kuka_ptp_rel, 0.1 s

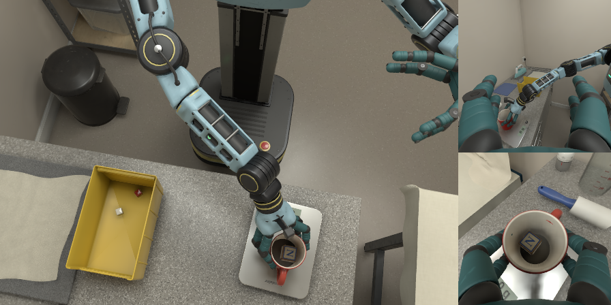R joints 70 -15 -90 38 -128 37 -60, 630 185 86, 56 42 -71, 60 -80 1, 68, tips 19 -41 131, 19 43 131, -19 42 131, -19 -40 131. L joints 4 46 42 113 -50 88 -132, 385 313 432, 36 -93 -7, -93 -35 -5, 112, tips 19 66 131, 19 -66 131, -19 -66 131, -19 66 131. Torso joints 823. Camera 726 76 1057, -30 -6 -95, -18 98 0

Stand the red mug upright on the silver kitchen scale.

R: PTP_REL {A1 -0.24, A2 -0.11, A3 -0.15, A4 -0.21, A5 -0.14, A6 -0.23, A7 0.10}
R: GRIP(53.1)
L: PTP_REL {A1 0.03, A2 0.03, A3 -0.07, A4 -0.08, A5 -0.01, A6 0.00, A7 -0.05}
